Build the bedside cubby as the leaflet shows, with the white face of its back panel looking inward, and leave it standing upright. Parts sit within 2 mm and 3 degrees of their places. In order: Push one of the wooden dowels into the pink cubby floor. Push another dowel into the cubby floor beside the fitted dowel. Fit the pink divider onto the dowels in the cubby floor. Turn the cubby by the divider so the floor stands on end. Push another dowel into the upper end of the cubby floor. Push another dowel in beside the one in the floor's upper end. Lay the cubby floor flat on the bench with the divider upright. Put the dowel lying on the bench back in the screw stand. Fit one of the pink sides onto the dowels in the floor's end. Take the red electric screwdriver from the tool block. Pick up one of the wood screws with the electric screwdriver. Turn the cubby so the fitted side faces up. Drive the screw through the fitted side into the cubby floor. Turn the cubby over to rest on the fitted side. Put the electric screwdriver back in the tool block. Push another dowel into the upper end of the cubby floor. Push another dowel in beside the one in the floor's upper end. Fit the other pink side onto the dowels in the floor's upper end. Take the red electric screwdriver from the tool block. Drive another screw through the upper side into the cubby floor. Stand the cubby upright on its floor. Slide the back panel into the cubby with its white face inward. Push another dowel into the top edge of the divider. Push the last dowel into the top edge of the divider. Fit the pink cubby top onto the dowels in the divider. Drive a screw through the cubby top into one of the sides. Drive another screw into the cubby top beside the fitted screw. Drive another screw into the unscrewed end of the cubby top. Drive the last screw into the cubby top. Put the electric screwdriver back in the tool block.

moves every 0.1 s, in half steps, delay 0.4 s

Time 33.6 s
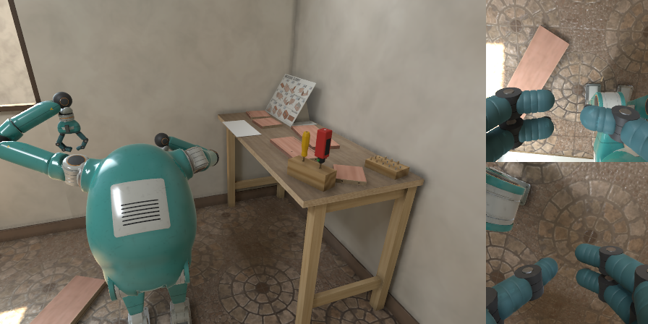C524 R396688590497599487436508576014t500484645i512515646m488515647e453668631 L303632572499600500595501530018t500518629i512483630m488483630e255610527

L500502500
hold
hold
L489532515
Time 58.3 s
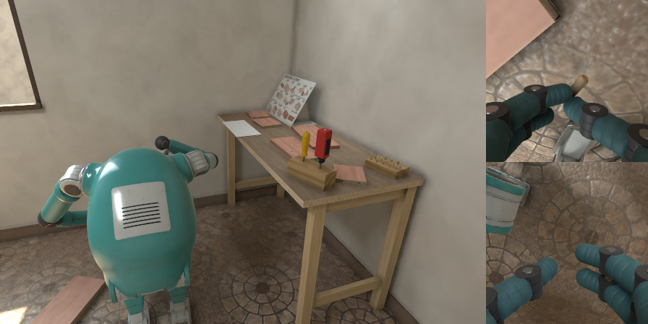C524 R396690591497599486436509576014t500484645i512515646m488515647e453670632 L321779571503594465578519560000t500506642i512496644m488482647e274697537

L490404532511500506500
L490406532511500506500
L489406534511500504500
L489406534513500504500
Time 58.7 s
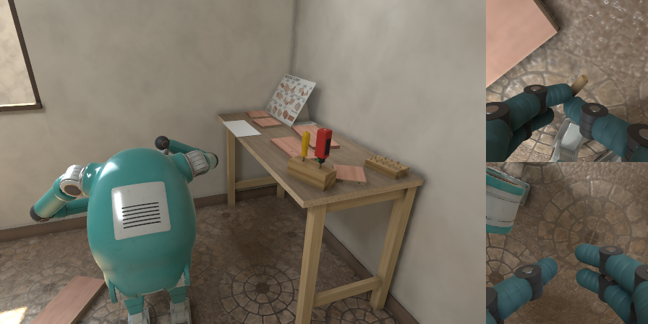C524 R396690591497599486436509576014t500484645i512515646m488515647e453670632 L318761578501596473578516561000t500506642i512496644m488482647e268689539

L489406534513500504500e478440529
L489406534511500504500e477430532
L489406534511500504500e479426531
L490414530511500504500e486438525
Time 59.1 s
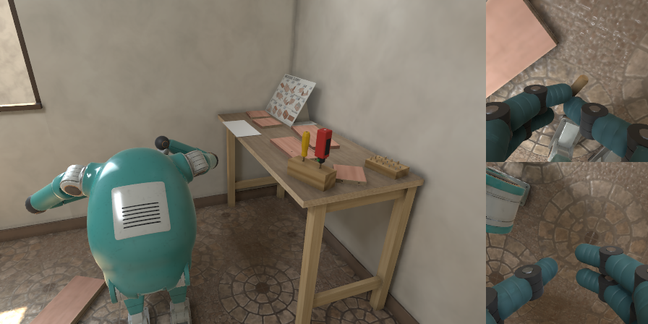C524 R396690591497599486436509576014t500484645i512515646m488515647e453670632 L316740585498598483577513563000t500506642i512496644m488482647e264680543

L491422527510500503500e489442520
L493438523508500502500e493448517
L494454517506500502500e494462511
L497476510
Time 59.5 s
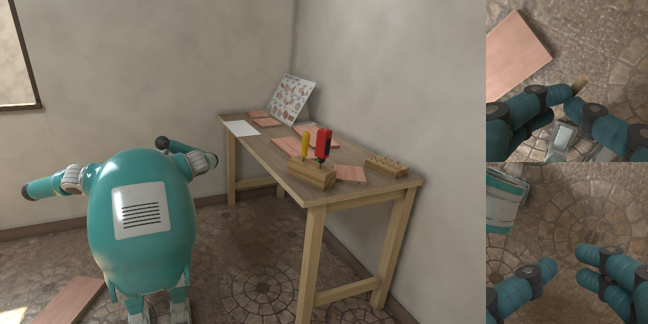C524 R396690591497599486436509576014t500484645i512515646m488515647e453670632 L314719593494600493577509564000t500506642i512496644m488482647e259665550

hold
hold
hold
hold
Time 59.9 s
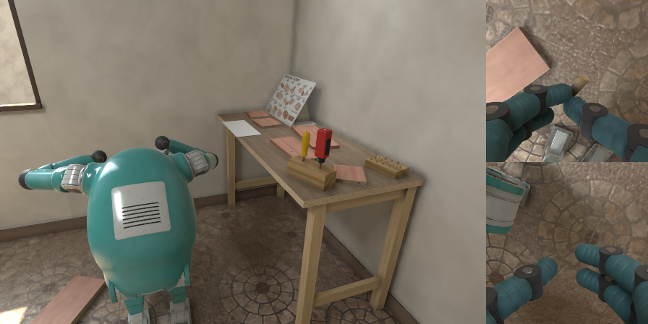C524 R396690591497599486436509576014t500484645i512515646m488515647e453670632 L312706597493600498577507564000t500506642i512496644m488482647e258657552

hold
hold
L502500501
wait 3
R500498500
R500494500e504488501 L500494500
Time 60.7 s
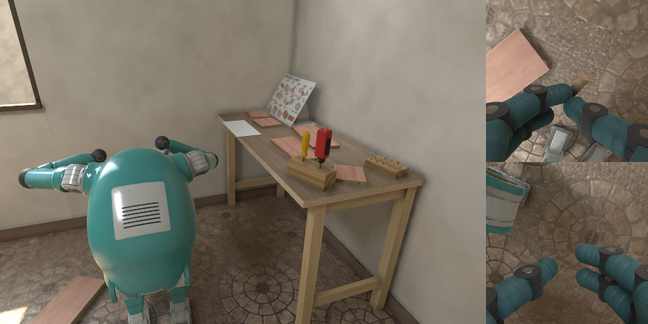C524 R396690591497599486436509576014t500484645i512515646m488515647e453670632 L312706597493600498577507564000t500506642i512496644m488482647e258657552

R500486500e509476499 L500486500e503490497
R501480498e511466497 L500478500e504484495
R501474498e512460495 L500474500e504478493
R500468500e513454492 L498468499e505470491
R500462500e514448490 L498462499502500501500e506462489
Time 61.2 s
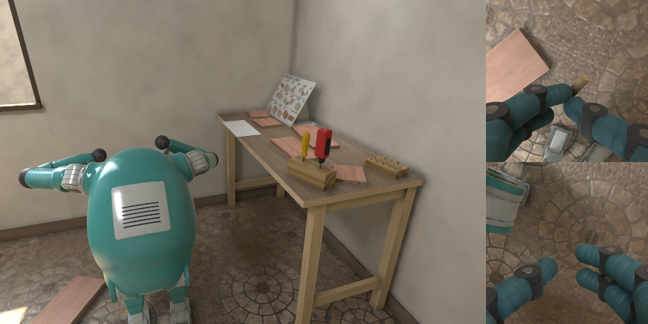C524 R396687591497599486436509576014t500484645i512515646m488515647e454667632 L313704597493600498577507564000t500506642i512496644m488482647e258656552

R500456500e514444490 L500456500e507458492
R500450500e511440491 L502450501e508456494
R500452500e509442490 L500452500e506454494
R500458500e510450489 L500458500e507456492
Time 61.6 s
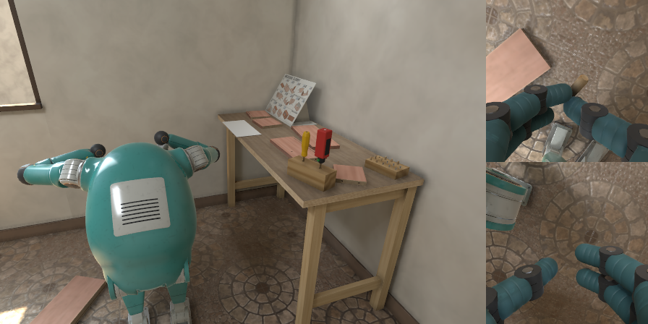C524 R396681590497599486436509576014t500484645i512515646m488515647e456657630 L312697597492600499577507564000t500506642i512496644m488482647e259649550

R500460500502500501500e511450487 L500460500e507458492
R500458500e512448489 L500458500e507456492
R500460500e512450489 L500462500e506456494
R500462500e510454489 L500462500e506458494
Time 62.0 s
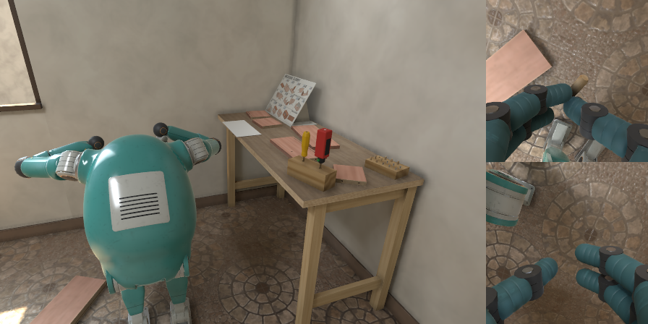C524 R396669590497599486436509576014t500484645i512515646m488515647e458645628 L312686597493600499577506564000t500506642i512496644m488482647e261640549

R500460500e510452489 L500460500e506458494
R500458500e509450490 L500458500e506456494
R500460500e509452490 L500462500e506458494
R500460500e507454490 L500460500e504458493
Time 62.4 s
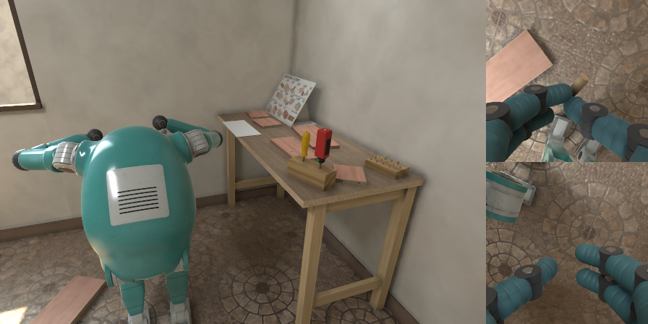C524 R396660590497599487436508576014t500484645i512515646m488515647e461634625 L312677597493600499577506564000t500506642i512496644m488482647e262630547

R500458500e507452492 L500456500e504454495
R500458500e506452494 L500458500e504456495
R500460500e506456494 L499462502e504460495
R499462502e504456493 L499462502e504460495
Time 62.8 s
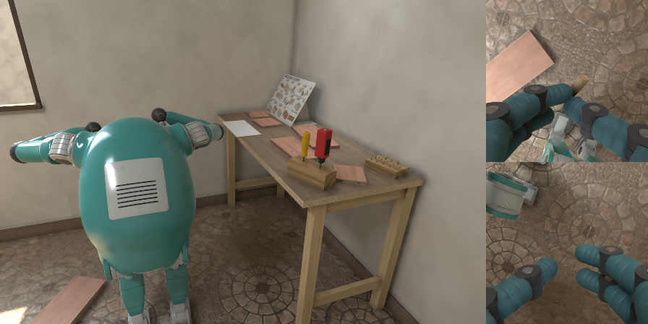C524 R396652591497599487436508576014t500484645i512515646m488515647e462623623 L312669597493600499577506564000t500506642i512496644m488482647e264620546

R497460501e504454493 L500458500e503458497
R500454500e504452495 L500456500e503456497
R501456498e504454495 L500458500e503458497
R500460500e506456494 L500460500e503460497
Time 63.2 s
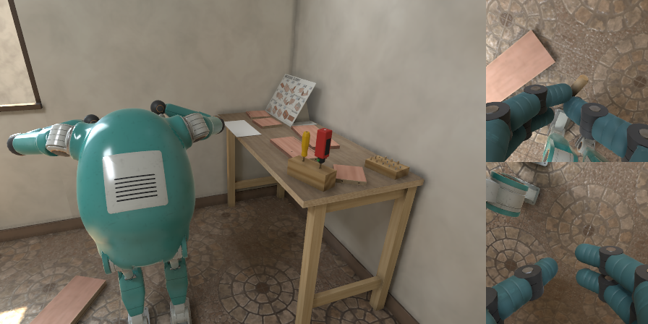C524 R396643591497599487436508576014t500484645i512515646m488515647e463612622 L312660598493600499577506564000t500506642i512496644m488482647e265611545

R499458502e506454494 L500458500e503458497
R500456500e504450495 L500454500e503454497
R500458500e504452495 L500456500e503454497
R500456500e504452495 L499458502e503456497
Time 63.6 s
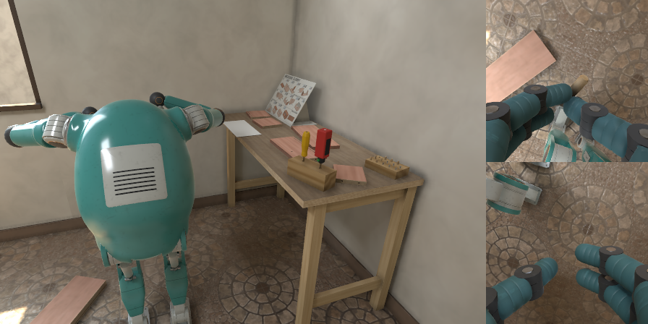C524 R396634591497599487436508576014t500484645i512515646m488515647e464602620 L312650598493600499577506564000t500506642i512496644m488482647e265602544

R500454500e504450495 L499456502e503456497
R500458500e506452494 L500458500502500501500e503456497
R500460500e506454494 L500458500e504456495
R500458500e505452491 L500456500e504454495
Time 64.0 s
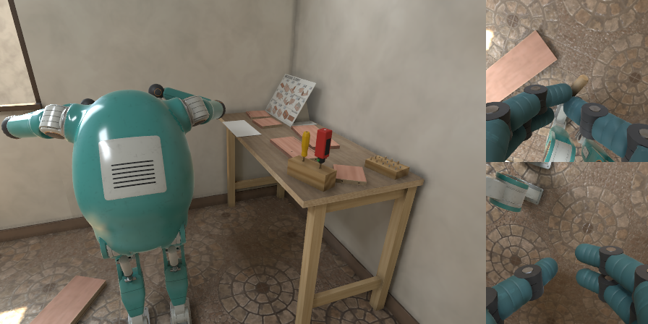C524 R396624591497599487436508576014t500484645i512515646m488515647e465591619 L312641598492600499577506564000t500506642i512496644m488482647e266592544

R500456500e505448491 L500456500e506452496
R500458500e507448490 L500458500e506452496
R500456500e507448490 L500456500e506450494
R500458500e508450488 L500458500e507452492
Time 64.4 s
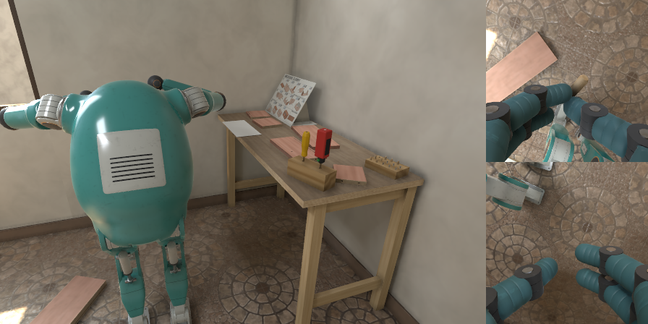C524 R396614591497599487436508576014t500484645i512515646m488515647e466581618 L312630598492600500577506564000t500506642i512496644m488482647e267582543

R500460500e509448486 L500460500e509452492
R500458500e507448483 L500460500e509450490
R500458500e509446480 L500458500e510448489
R500458500e509442478 L500456500e513446487
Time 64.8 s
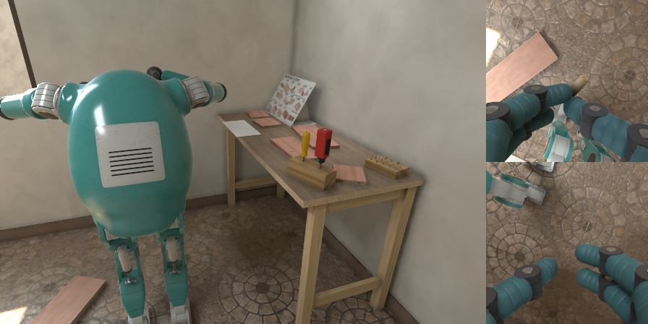C524 R396605591497599487436508576014t500484645i512515646m488515647e467569615 L312621598492600500577506564000t500506642i512496644m488482647e268571541

R500460500e510444476 L500460500e515448486
R501466498e511450472 L501468498e518452485
R501474498e510454468 L501476498e520454483
R500482500e509464471 L500482500e519464485
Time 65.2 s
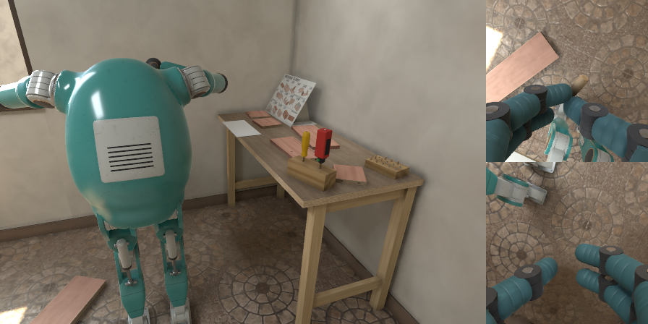C524 R396595591497599487436508576014t500484645i512515646m488515647e469557611 L312611598492600500577506564000t500506642i512496644m488482647e271560539

R500490500e506478481 L500490500e513480492
R500496500497500501500e502494492 L499502497498500499500e505494497
R500498500497500501500e501500498 L500502500498500499500e502498501
L500498500
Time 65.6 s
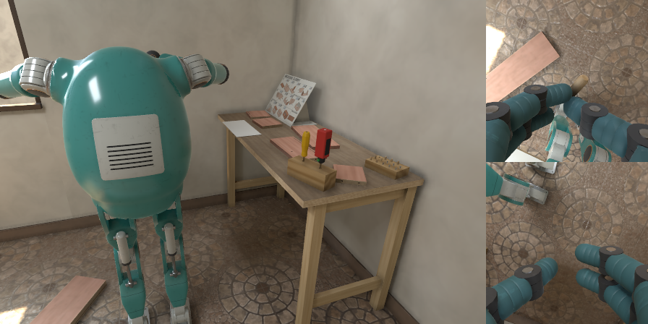C524 R396590591497599487436508576014t500484645i512515646m488515647e471547605 L312606598492600500577506564000t500506642i512496644m488482647e275550536

R500496500
hold
hold
B500500499
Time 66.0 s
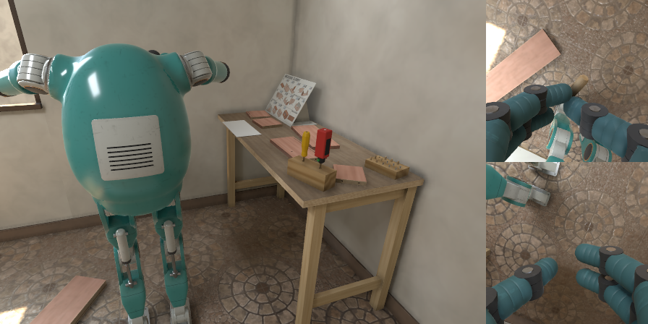C524 R396590591497599485435509576014t500484645i512515646m488515647e471547603 L312607597493600498577507564000t500506642i512496644m488482647e276549535

B502498495
B505496488
B509493480
B512490472
B515487465
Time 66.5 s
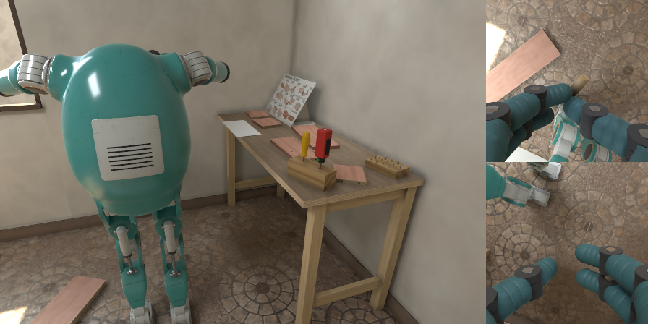C524 R396590591497599486436509576014t500484645i512515646m488515647e472546603 L313607597493600498577507564000t500506642i512496644m488482647e276549536

B518485458
B521483451
B523480444
B526478438
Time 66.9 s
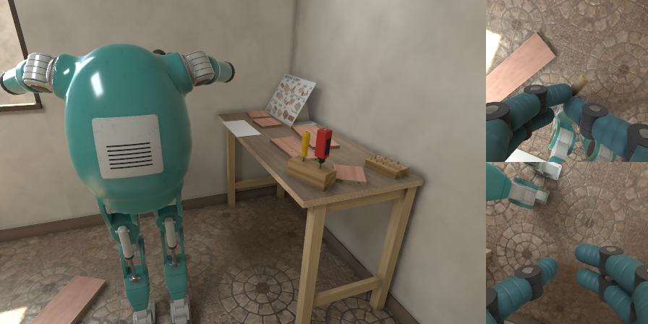C524 R406590597496599486442509581014t500484645i512515646m488515647e483546603 L323607610493600499582507557000t500506642i512496644m488482647e282549552

B528476434
B529475430
B530473425
B531472422
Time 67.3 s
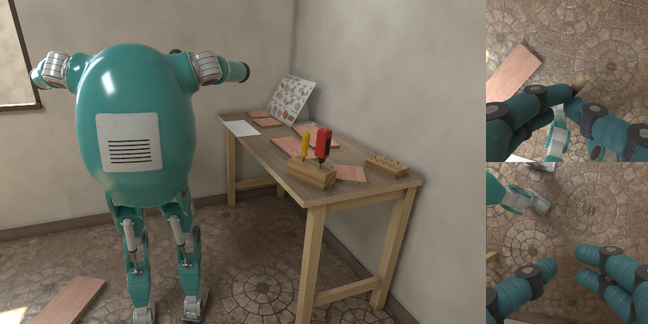C524 R424590605494599487454509589014t500484645i512515646m488515647e504546600 L344607630493600500589507545000t500506642i512496644m488482647e297549583

B533471420
B533470419
B533470419
B533470418
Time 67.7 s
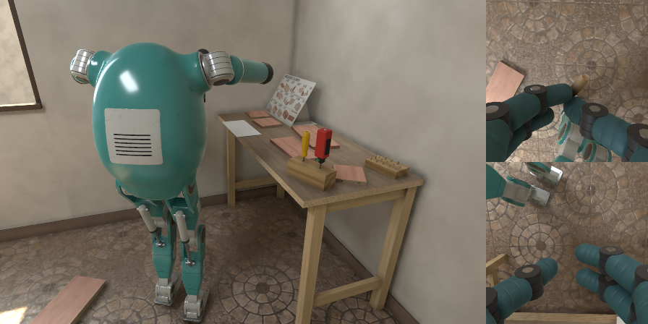C524 R454590613491599489475509596014t500484645i512515646m488515647e531546590 L381607655493600501597507524000t500506642i512496644m488482647e326549620

B533470418
B533471420
B532472423
B530473426
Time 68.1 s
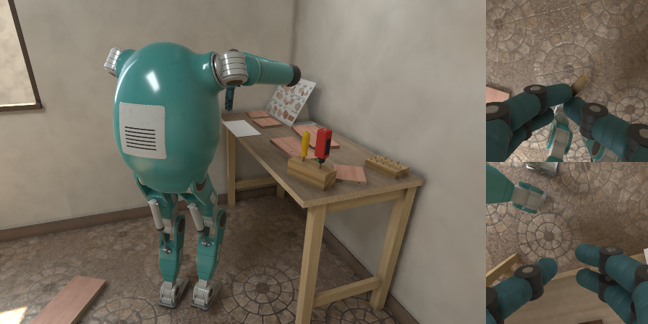C524 R489590613488599491500509600014t500484645i512515646m488515647e558546572 L429607672493600503600507499000t500506642i512496644m488482647e367549652

B529474430
B527476435
B525479440
B522481445
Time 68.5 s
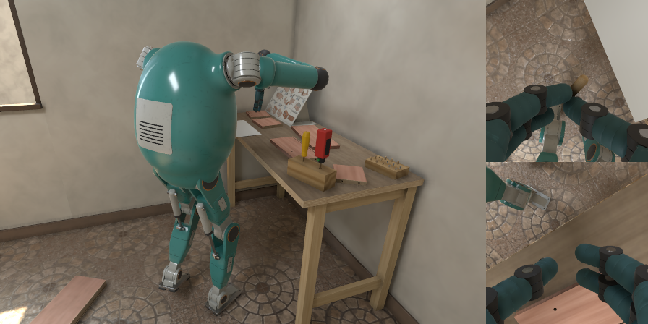C524 R522590605486599494524509597014t500484645i512515646m488515647e578546549 L478607677494600505597507475000t500506642i512496644m488482647e412549672

B520483451
B518485458
B515488466
B511491474
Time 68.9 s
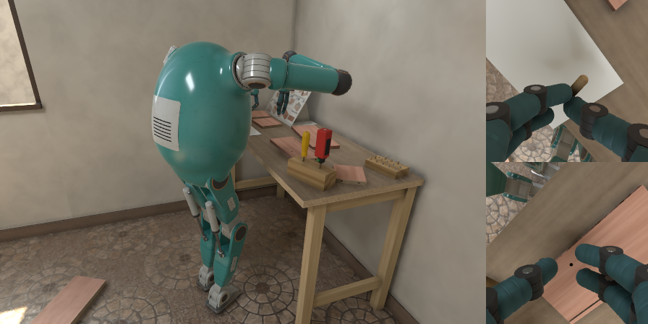C524 R546590593486599497542509590014t500484645i512515646m488515647e590546527 L518607672495600506590507457000t500506642i512496644m488482647e450549680

B508494481
B505496488
hold
hold
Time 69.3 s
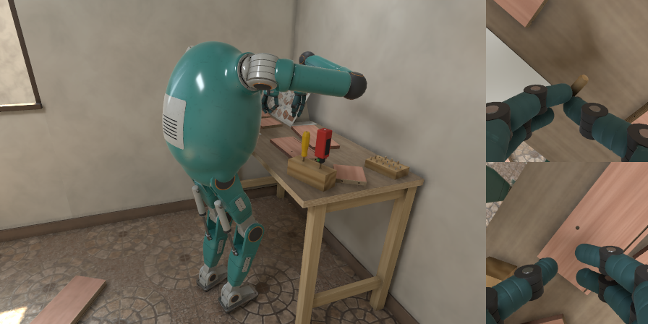C524 R561590582485599499553509584014t500484645i512515646m488515647e596546514 L543607664496600507584507446000t500506642i512496644m488482647e473549681

hold
hold
hold
L496518499496500509500
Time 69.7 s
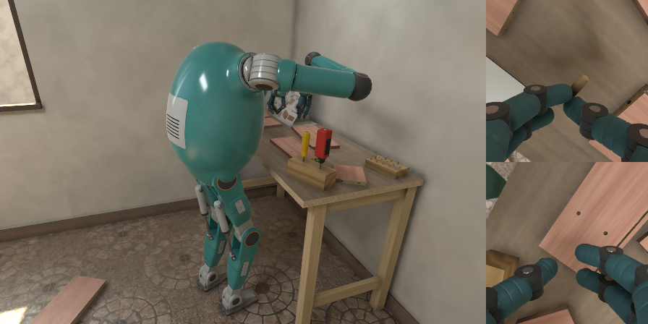C524 R563590580485599499555509583014t500484645i512515646m488515647e596546512 L547607663496600507582507444000t500506642i512496644m488482647e477549681

L486536500492500519500
L483544500489500524500
L483544500489500524500
L483548500489500524500
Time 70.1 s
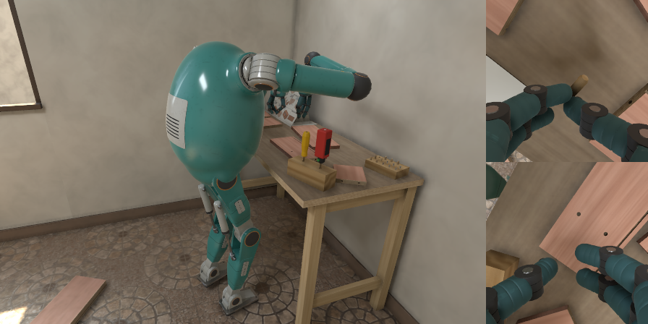C524 R563590581485599499555509583014t500484645i512515646m488515647e596546512 L546607663496600506583507444000t500506642i512496644m488482647e477550681

L484548499489500524500
L484550499489500524500
L486552500491500520500
L490552501494500513500
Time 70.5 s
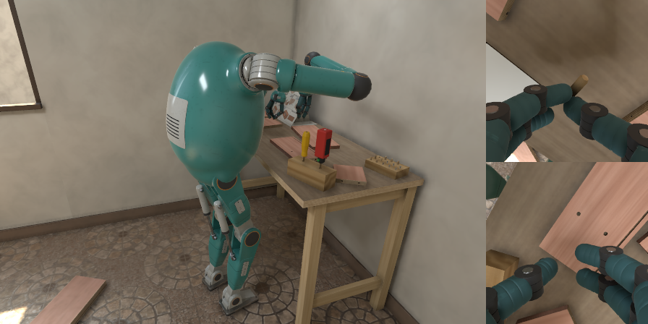C524 R563590581485599499555509583014t500484645i512515646m488515647e596546512 L542617663478598498580517443000t500506642i512496644m488482647e482554677

L494548501498500506500
L497542501
L500532500
L500518500
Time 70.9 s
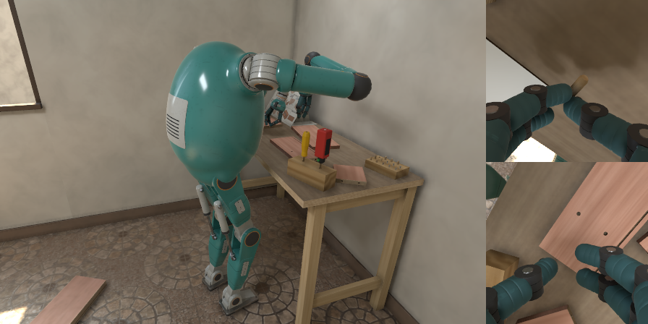C524 R563590581485599499555509583014t500484645i512515646m488515647e596546512 L538628662462592491577526441000t500506642i512496644m488482647e487560673

hold
hold
hold
hold
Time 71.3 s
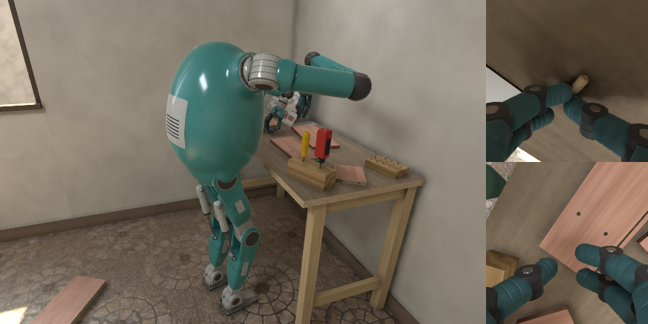C524 R563590581485599499555509583014t500484645i512515646m488515647e596546512 L538636663461591490576527441000t500506642i512496644m488482647e488563671

hold
hold
hold
hold
L500502500
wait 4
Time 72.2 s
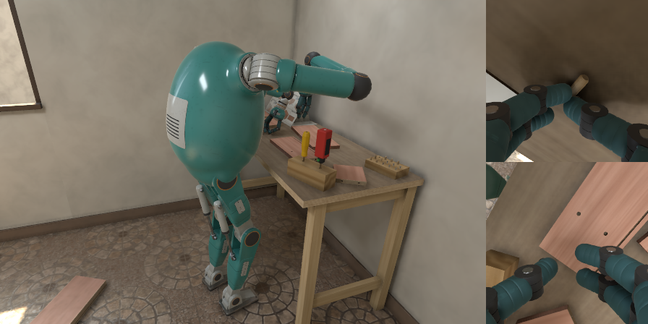C524 R563590581485599499555509583014t500484645i512515646m488515647e596546512 L538636662461591490576527441000t500506642i512496644m488482647e488563671

Lt500533504i500504487m500482490
Lt500539503m500486484
Lm500489486
Lm500501492
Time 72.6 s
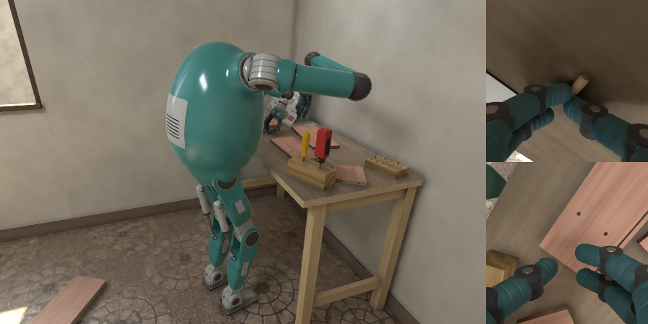C524 R563590581485599499555509583014t500484645i512515646m488515647e596546512 L538636662461591490576527441001t500506642i512496643m488481646e488563671

Lt500519502m500508497
Lm500513500
L499504497502500494500t500510497i500485500m500501500
L497500498504498483500t500503493i500486499m500501499
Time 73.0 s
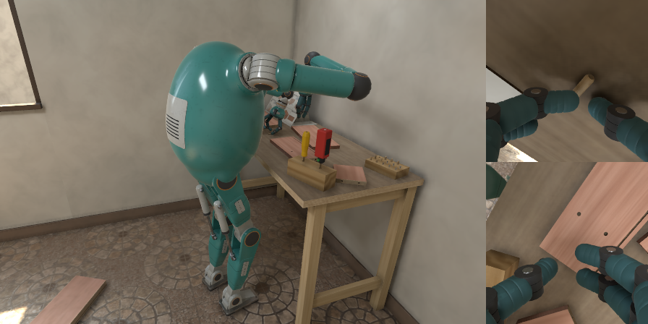C524 R563590580485599499555509583014t500484645i512515646m488515647e596546512 L538635663461592490577526441026t500528643i512500631m488470631e488563671

L495504497507498476500t500499492m500500499
L494504498507496471500
L492506497510496468500t500499498
L493506496510496468500t500496495i500497501m500504501
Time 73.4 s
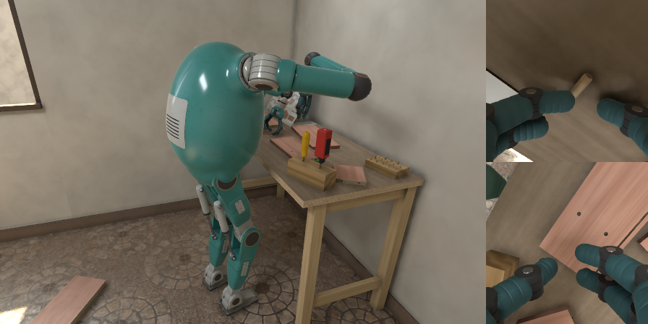C524 R563590580485599499555509583014t500484645i512515646m488515647e596546512 L538636662467594491578522442034t500535640i512491630m488477631e484563673

L495506497506498473500t500491495i500497501m500504501
L497504498505498479500
L497502498502498487500t500492498m500502500
Lt500494500
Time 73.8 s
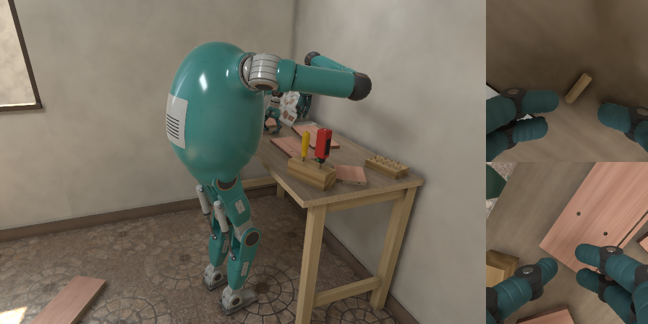C524 R563590581485599499555509583014t500484645i512515646m488515647e596546512 L537637662492600498584506445030t500530632i512485630m488480631e471563679

Lt500497500
Lt500499499i500501499m500502499
Lt500498500i500499500m500501500
hold
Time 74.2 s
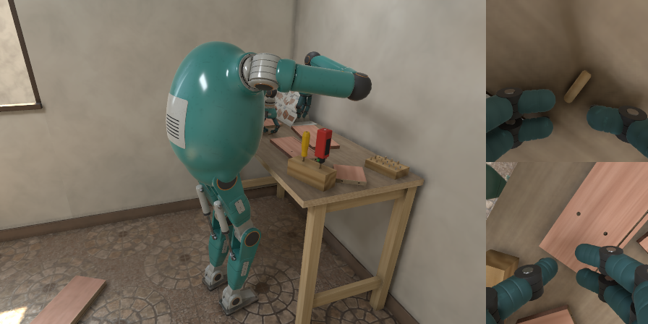C524 R563590581485599499555509583014t500484645i512515646m488515647e596546512 L537637662501600499584499446020t500520630i512483631m488483631e465563680

Li500499500
hold
L502502501
L503508499502500501500
L504516498502498501500
L503516499
L500514500
